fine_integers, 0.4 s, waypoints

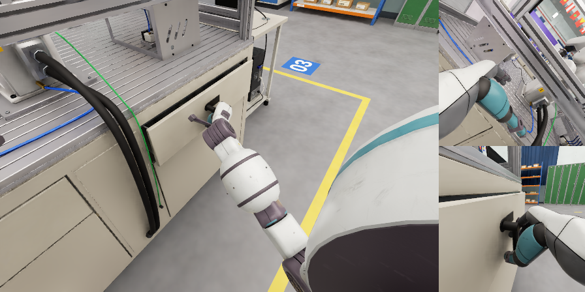R 696 -640 614, 62 -26 -74, 2 -94 35, 38, tips 21 29 153, 30 91 156, 6 86 154. L 674 -5 976, 61 -77 -19, -77 -63 9, 119, tips 21 13 152, 30 -130 154, 6 -130 154. Camera 237 -66 1193, 42 -57 -71, -81 -59 0
69633,-64021,61417,26541,1916,9099,3832,2117,2949,15327,3036,9050,15565,578,8591,15446,67414,-456,97628,18845,-8067,14854,11900,2134,1349,15194,2993,-12955,15362,579,-13006,15449

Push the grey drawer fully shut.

72761,-64072,61432,26426,1703,9089,3699,2091,2973,15351,2971,8704,15427,575,8608,15453,67389,-416,97609,18836,-8070,14848,11900,2133,1347,15195,2993,-12955,15362,579,-13005,15449
